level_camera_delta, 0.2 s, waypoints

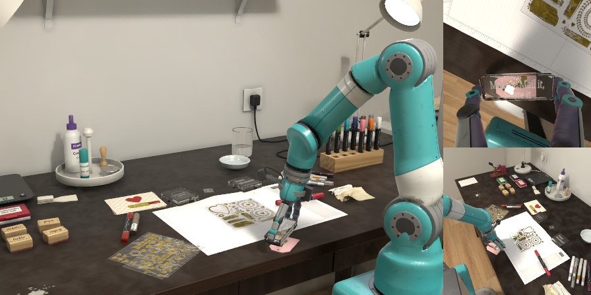R 147 537 1158, -18 98 10, 46 0 89, 106, tips 0 -62 123, 10 60 124, -10 61 124. Camera 581, 0 29 96, 100 -1 0

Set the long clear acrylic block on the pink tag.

R500505500500500500487t500519505i500485504m500486504
